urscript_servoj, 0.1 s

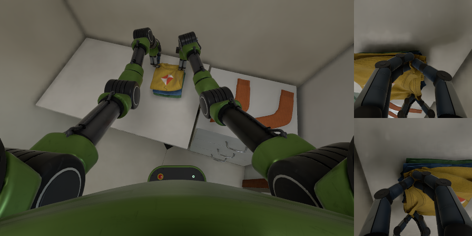R joints -16 45 49 -7 -57 -158, 754 -29 849, -6 11 -99, -100 4 6, 0, tips 0 -6 143, 12 7 145, -12 8 145. L joints -6 49 42 14 -56 166, 777 118 848, -9 -8 -99, 95 -30 -6, 0, tips 0 6 143, 12 -6 145, -12 -8 145. Torso joints 590. Base. Camera 95 0 1572, 40 0 -92, 0 -100 0
servoj([-0.2710, 0.7862, 0.8469, -0.1280, -0.9976, -2.7526]) # right
rq_move(255) # right
set_thumb([0.000, -0.006, 0.143]) # right
set_index([0.012, 0.007, 0.145]) # right
set_middle([-0.012, 0.008, 0.145]) # right
servoj([-0.1001, 0.8503, 0.7255, 0.2391, -0.9699, 2.9008]) # left
rq_move(255) # left
set_thumb([0.000, 0.006, 0.143]) # left
set_index([0.012, -0.006, 0.145]) # left
set_middle([-0.012, -0.008, 0.145]) # left
set_torso([0.590])
set_base([0.000, 0.000, 0.0000])

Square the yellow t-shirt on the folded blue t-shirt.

servoj([-0.2734, 0.7626, 0.8855, -0.1465, -0.9636, -2.7452]) # right
rq_move(223) # right
set_thumb([0.000, -0.017, 0.145]) # right
set_index([0.012, 0.016, 0.147]) # right
set_middle([-0.012, 0.016, 0.147]) # right
servoj([-0.0993, 0.8177, 0.7814, 0.2537, -0.9415, 2.8911]) # left
rq_move(223) # left
set_thumb([0.000, 0.018, 0.145]) # left
set_index([0.012, -0.016, 0.147]) # left
set_middle([-0.012, -0.016, 0.146]) # left
set_base([0.000, 0.000, 0.0001])
